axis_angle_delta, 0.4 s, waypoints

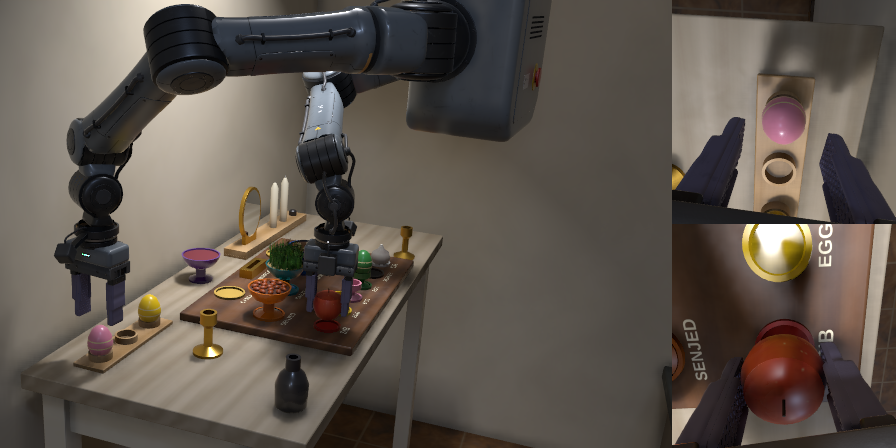R 206 112 62, 0 0 -100, -98 -21 0, 55. L 499 404 94, 0 0 -100, 100 -5 0, 59. Base. Camera -281 1340 634, 35 -89 -30, -92 -38 7

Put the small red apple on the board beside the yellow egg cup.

right position: -0.1 0.0 -0.5; rotation: 0.87 -0.49 -0.04 0.1; gripper: 5.0
left position: 0.0 -0.1 -0.8; rotation: 0.20 -0.92 0.35 0.2
base: 0.0 0.0 0.0
